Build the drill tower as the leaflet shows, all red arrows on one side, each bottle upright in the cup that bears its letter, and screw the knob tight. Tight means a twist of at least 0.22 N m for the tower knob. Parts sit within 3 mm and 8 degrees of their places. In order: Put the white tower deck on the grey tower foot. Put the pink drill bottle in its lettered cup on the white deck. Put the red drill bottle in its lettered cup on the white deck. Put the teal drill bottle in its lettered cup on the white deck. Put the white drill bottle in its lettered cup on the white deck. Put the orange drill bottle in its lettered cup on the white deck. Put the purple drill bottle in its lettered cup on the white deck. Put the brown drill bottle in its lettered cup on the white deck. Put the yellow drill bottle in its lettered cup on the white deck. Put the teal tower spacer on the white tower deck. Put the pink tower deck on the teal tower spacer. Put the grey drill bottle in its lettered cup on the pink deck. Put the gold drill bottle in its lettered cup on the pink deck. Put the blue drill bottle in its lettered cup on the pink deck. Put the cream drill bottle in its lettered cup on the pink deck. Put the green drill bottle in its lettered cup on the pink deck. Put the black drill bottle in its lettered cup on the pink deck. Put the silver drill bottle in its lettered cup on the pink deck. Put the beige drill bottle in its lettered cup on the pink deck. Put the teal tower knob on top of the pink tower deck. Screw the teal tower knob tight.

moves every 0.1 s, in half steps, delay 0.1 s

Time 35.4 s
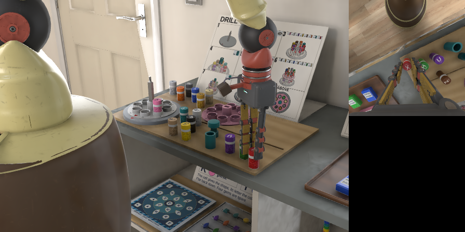C524 R544625478500600500465500594025e495466461

hold
hold
R500488500
R498478501
R497456499
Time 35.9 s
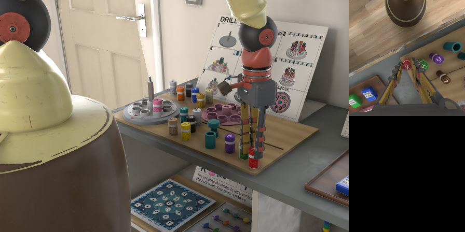C524 R545624478500600500465500594025e494465461

R494438502
R492422513500502500500
R484424526
R471442546
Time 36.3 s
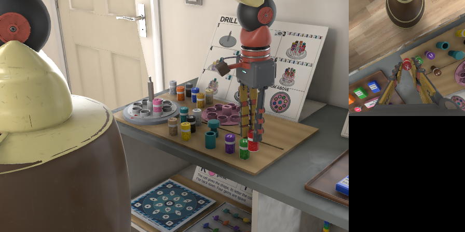C524 R543610481501600500466500594025e485456460

R458464567498502501500
R443484584
R437494596501504502500
R435496600
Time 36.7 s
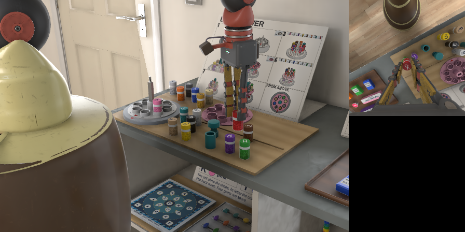C524 R534606494501600499467501594025e479453465

R433498601503504501500
R433498601
R434498603503504501500
R436496601
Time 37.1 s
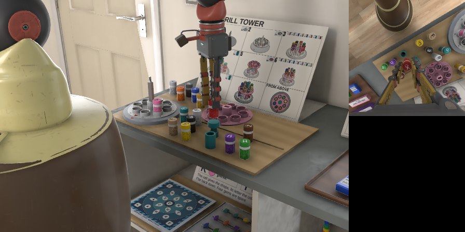C524 R521606515501600499469501595025e473453475

R438496600503504501500
R436498601
R436498601502504503500
R436498601
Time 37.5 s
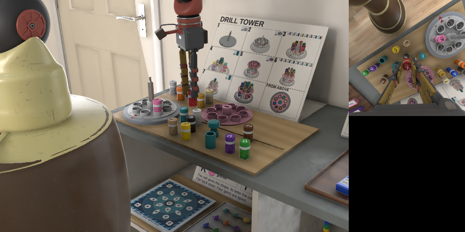C524 R508606537501600499472501596025e467454485

R438498600503504501500
R440498594503504501500
R446498585
R458500567
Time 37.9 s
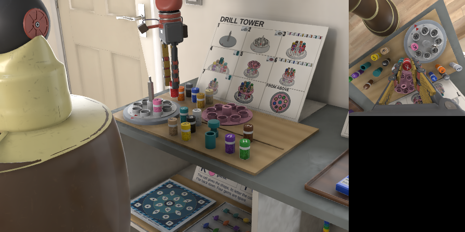C524 R495605557501600499474501597025e461458496

R472500548503502501500
R484500526
R493498512
hold
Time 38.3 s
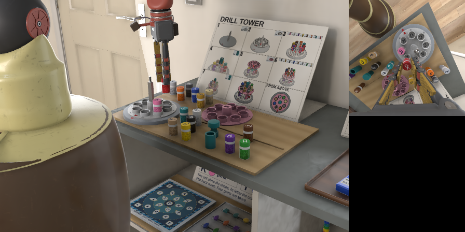C524 R489606567501600500475500597025e458460502

hold
hold
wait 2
R501496494
hold
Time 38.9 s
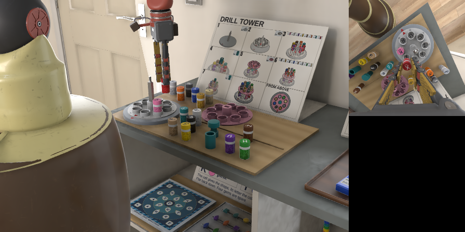C524 R489606567500600500475500597025e458460502

hold
hold
R501506497
R499516496
R499532496
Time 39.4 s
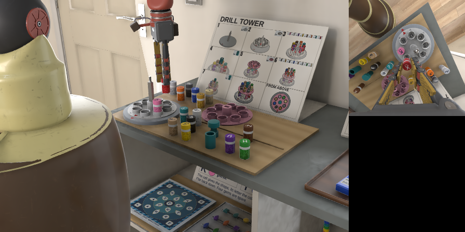C524 R490607567500600500475500597025e458461502

R499544496
R499548496
R501542497
R501528497
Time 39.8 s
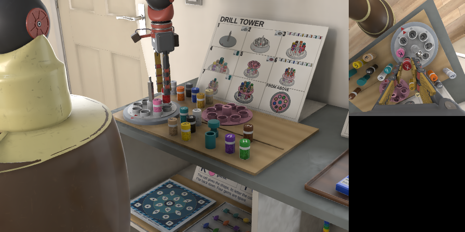C524 R490617566500600500475500597025e461467507

R499520496
R499512496
R501508497
hold
